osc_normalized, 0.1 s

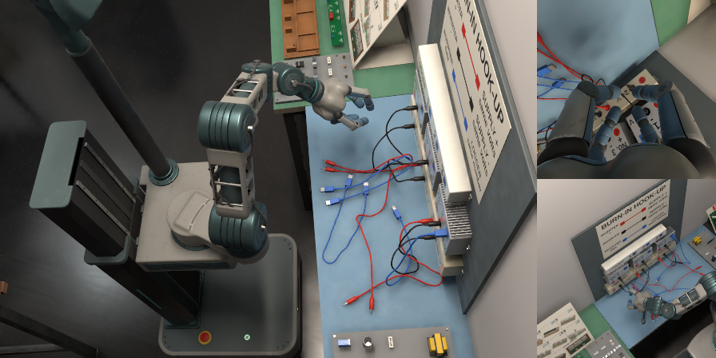R 502 266 178, 68 9 -73, 72 11 68, 34, tips 0 -26 158, 26 0 158, 0 26 158, -26 0 157. Base. Camera 469 -580 1377, -15 48 -87, 99 3 -16

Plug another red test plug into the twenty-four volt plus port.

[-0.072, -0.003, -0.064, -0.135, 0.127, 0.225, 0.58, 0.000, 0.000, 0.000, 0.000, 0.000, 0.000, 0.000, 0.000, 0.000, 0.000, 0.000, 0.000, 0.000, 0.000, 0.000]
